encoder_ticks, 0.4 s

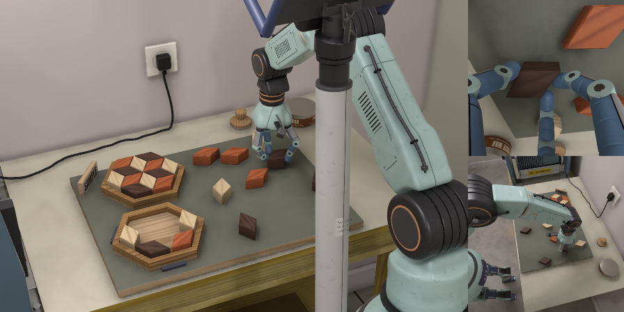R joints -9 40 83 -2 50 -45, 561 84 61, 0 -1 -100, 58 82 -1, 32, tips 0 -40 147, 13 9 145, -13 9 145. Torso joints 289. Base. Camera -928 630 1111, 80 -24 -55, -30 -96 -1
1950,2502,2994,2025,2619,1537,32,0,-40,147,13,9,145,-13,9,145,289,0,0,2048

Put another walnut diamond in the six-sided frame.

1869,2440,3020,2020,2654,1747,16,0,-33,145,9,5,143,-9,6,143,289,0,0,2048
